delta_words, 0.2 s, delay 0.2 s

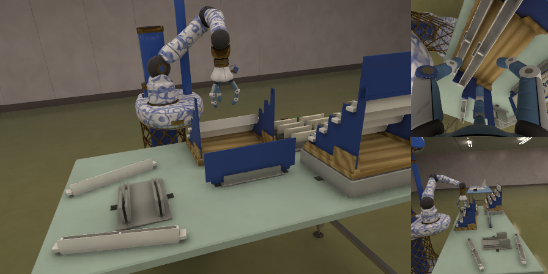R 54 290 1147, 0 100 8, 27 7 -96, 72, tips 0 -44 147, 38 22 147, -38 22 146. Base. Camera 492, -2 36 93, 100 7 0

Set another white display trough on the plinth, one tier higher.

R left 67 up 44 near 38 tipnear 1 ccw 3t500500500i500500501m500500500 B500500500
